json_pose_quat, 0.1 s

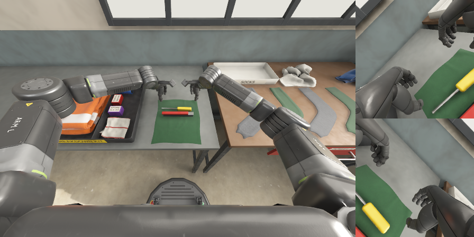R 609 -97 60, -2 -1 -100, 98 21 -2, 43, tips 15 18 124, 21 76 125, 4 76 125, -13 77 122, -27 79 110. L 605 91 60, -2 0 -100, -98 20 2, 44, tips 15 -17 124, 21 -76 126, 4 -76 125, -13 -77 122, -28 -79 109. Base. Head 0 52. Camera 93 1 560, 57 0 -82, 0 -100 0
{"right": {"position": [0.609, -0.097, 0.060], "rotation": [0.006, -0.629, -0.777, 0.009], "gripper": 0.043, "thumb": [0.015, 0.018, 0.124], "index": [0.021, 0.076, 0.125], "middle": [0.004, 0.076, 0.125], "ring": [-0.013, 0.077, 0.122], "little": [-0.027, 0.079, 0.110]}, "left": {"position": [0.605, 0.091, 0.060], "rotation": [0.008, 0.632, -0.775, -0.008], "gripper": 0.044, "thumb": [0.015, -0.017, 0.124], "index": [0.021, -0.076, 0.126], "middle": [0.004, -0.076, 0.125], "ring": [-0.013, -0.077, 0.122], "little": [-0.028, -0.079, 0.109]}, "base": [0.000, 0.000, 0.000], "head": [0.002, 0.908]}

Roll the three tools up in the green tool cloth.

{"right": {"position": [0.610, -0.084, 0.042], "rotation": [0.006, -0.629, -0.777, 0.007], "thumb": [0.015, 0.017, 0.124]}, "left": {"position": [0.610, 0.093, 0.043], "rotation": [0.004, 0.632, -0.775, -0.004], "thumb": [0.015, -0.018, 0.124]}}
